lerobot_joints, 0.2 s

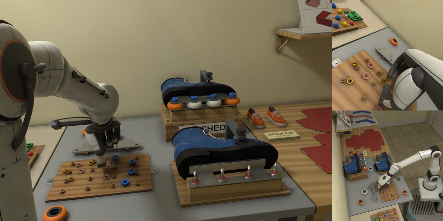R joints -8 4 116 17 31 -46, 606 144 30, 1 0 -100, 89 46 1, 11, tips 24 44 154, 25 90 156, 9 62 105, -14 57 94, -30 55 84. Torso joints 318. Base. Camera -110 -239 516, 90 20 -38, 19 -98 -5
{"j1.pos": -8.4, "j2.pos": 3.6, "j3.pos": 115.9, "j4.pos": 17.3, "j5.pos": 30.8, "j6.pos": -46.1, "grip.pos": 8, "thumb_x.pos": 24.4, "thumb_y.pos": 44.0, "thumb_z.pos": 154.2, "index_x.pos": 24.6, "index_y.pos": 89.9, "index_z.pos": 156.3, "middle_x.pos": 9.1, "middle_y.pos": 61.7, "middle_z.pos": 105.4, "ring_x.pos": -14.1, "ring_y.pos": 57.2, "ring_z.pos": 93.9, "little_x.pos": -30.1, "little_y.pos": 55.2, "little_z.pos": 84.5, "t1.pos": 318.0, "forward.pos": 0.0, "left.pos": 0.0, "turn_left.pos": 0.0}

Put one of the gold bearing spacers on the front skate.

{"j1.pos": -9.0, "j2.pos": 3.9, "j3.pos": 116.0, "j4.pos": 15.5, "j5.pos": 29.6, "j6.pos": -42.3, "grip.pos": 7, "thumb_x.pos": 24.5, "thumb_y.pos": 44.4, "thumb_z.pos": 154.1, "index_x.pos": 24.4, "index_y.pos": 89.8, "index_z.pos": 156.2, "middle_x.pos": 9.0, "middle_y.pos": 61.8, "middle_z.pos": 104.9, "ring_x.pos": -14.2, "ring_y.pos": 57.2, "ring_z.pos": 93.9, "little_x.pos": -29.9, "little_y.pos": 55.5, "little_z.pos": 84.1, "t1.pos": 318.0, "forward.pos": 0.0, "left.pos": 0.0, "turn_left.pos": 0.0}
